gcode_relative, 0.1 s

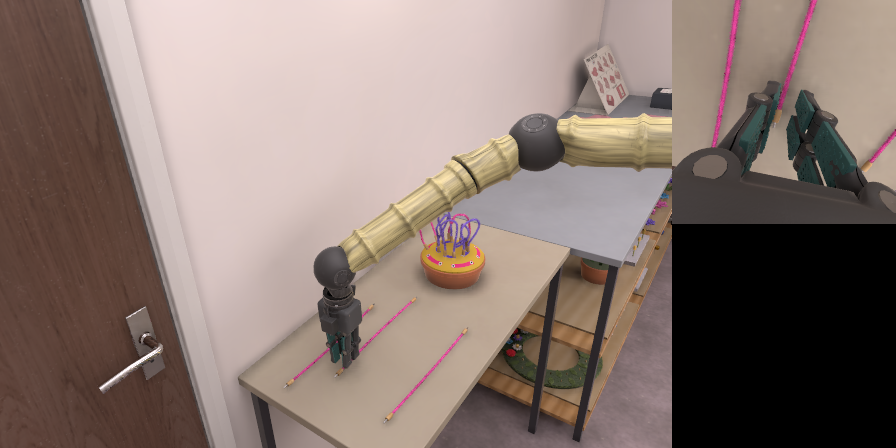R 845 197 46, 0 -3 -100, -100 -1 0, 20. Base. Camera 282 865 847, 56 -68 -48, -79 -61 -8

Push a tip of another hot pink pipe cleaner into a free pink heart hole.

G91 G1 X0.7 Y-0.2 Z-7.3 A0.0 B0.0 C0.0 S20.0
